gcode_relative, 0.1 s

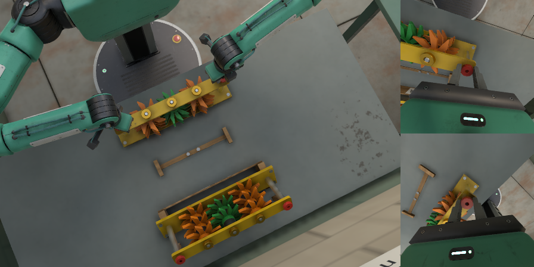R 402 -182 159, 1 0 -100, -67 -74 -1, 28. L 398 187 163, 1 0 -100, -10 100 0, 28. Base. Camera 712 -60 1367, -14 8 -99, 43 90 1

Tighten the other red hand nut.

T1 G91 G1 X-0.2 Y-0.5 Z0.0 A-0.1 B0.0 C-12.8 S25.0
T2 G91 G1 X-0.5 Y-0.3 Z0.0 A0.0 B0.1 C-12.9 S25.6
